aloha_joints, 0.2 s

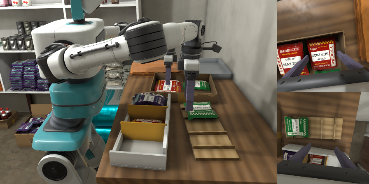R joints 110 30 -103 95 -73 85 70, 470 -120 168, 0 0 -100, -12 -99 0, 102. L joints 74 69 -80 95 84 -85 16, 452 416 37, 0 0 -100, 15 99 0, 126. Torso joints 350. Base. Camera 307 -918 560, -2 91 -40, 100 1 -3
[1.291, 1.212, -1.400, 1.654, 1.466, -1.489, 0.284, 0.98, 1.915, 0.517, -1.803, 1.654, -1.277, 1.490, 1.215, 0.80, 0.350, 0.000, 0.000, 0.000]

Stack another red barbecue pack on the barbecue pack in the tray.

[1.283, 1.210, -1.402, 1.650, 1.464, -1.480, 0.282, 0.98, 1.915, 0.517, -1.803, 1.653, -1.277, 1.490, 1.215, 0.80, 0.350, 0.000, 0.000, 0.000]
